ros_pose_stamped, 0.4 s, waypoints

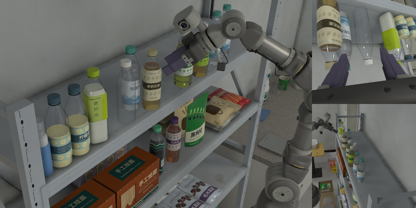R 382 212 1976, 67 40 -63, -51 86 0, 63. Camera -264 1122 2520, 52 -68 -52, -79 -62 3
pose: {position: {x: 0.3816, y: 0.2120, z: 1.9757}, orientation: {x: -0.240, y: 0.870, z: 0.116, w: 0.415}}
gripper: {position: 0.0625}

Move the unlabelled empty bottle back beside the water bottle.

pose: {position: {x: 0.3761, y: 0.2080, z: 1.9754}, orientation: {x: -0.240, y: 0.872, z: 0.115, w: 0.411}}
